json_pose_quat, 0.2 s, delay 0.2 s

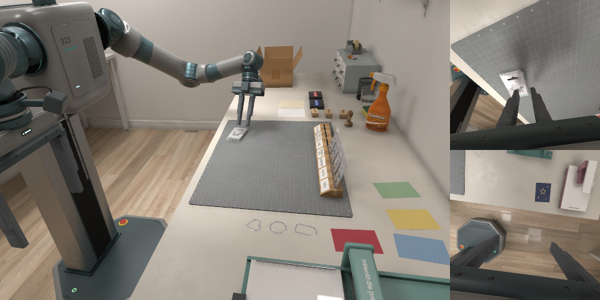R 365 -506 242, 0 0 -100, 0 -100 0, 128. L 566 284 55, -10 -53 -84, 97 -22 2, 28. Base. Camera 773 -828 564, -22 84 -49, 97 22 -7
{"right": {"position": [0.365, -0.506, 0.242], "rotation": [0.002, -1.000, 0.000, 0.001], "gripper": 0.128}, "left": {"position": [0.566, 0.284, 0.055], "rotation": [0.184, 0.752, 0.596, -0.211], "gripper": 0.028}, "base": [0.000, 0.000, 0.000]}

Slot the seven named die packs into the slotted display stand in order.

{"right": {"position": [0.366, -0.506, 0.242], "rotation": [0.001, -1.000, 0.000, 0.001]}, "left": {"position": [0.549, 0.294, 0.036], "rotation": [0.186, 0.741, 0.604, -0.227]}}
